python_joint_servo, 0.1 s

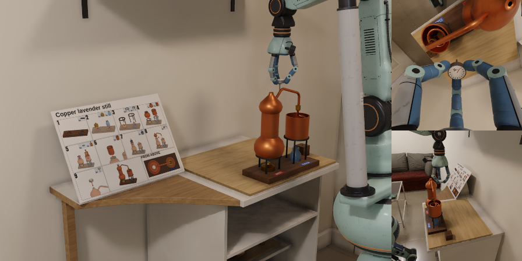R joints 5 -6 106 0 71 -37, 365 -30 326, 0 -1 -100, 85 53 0, 27, tips 0 -21 146, 19 11 146, -19 11 146. Torso joints 256. Base. Camera -761 1359 640, 72 -64 -27, -66 -75 0
arm.servo_j([0.082, -0.104, 1.849, 0.007, 1.242, -0.643])
arm.gripper.move(0.027)
arm.move_thumb(0.000, -0.021, 0.146)
arm.move_index(0.019, 0.011, 0.146)
arm.move_middle(-0.019, 0.011, 0.146)
torso.move(0.256)
base.move(0.000, 0.000, 0.000)

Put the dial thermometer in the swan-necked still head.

arm.servo_j([-0.040, -0.159, 1.842, -0.003, 1.307, -0.521])
arm.gripper.move(0.012)
arm.move_thumb(0.000, -0.014, 0.143)
arm.move_index(0.008, 0.004, 0.142)
arm.move_middle(-0.009, 0.005, 0.142)
